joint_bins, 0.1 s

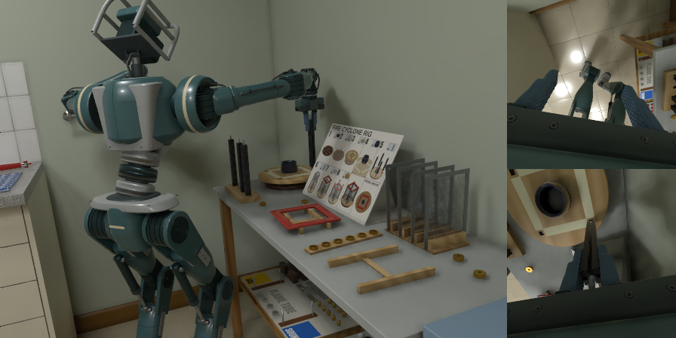R joints 98 47 -96 58 94 -93 -34, 572 -401 995, 0 0 -100, 72 -70 0, 20. L joints 95 64 -70 121 -75 110 78, 359 265 1070, 0 0 -100, 30 -95 0, 91. Torso joints 379. Base. Camera -1104 -954 1251, 87 43 -23, 43 -90 -8

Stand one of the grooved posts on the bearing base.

127 128 128 128 128 129 128 0 128 128 128 128 128 128 128 210 128 128 128 128
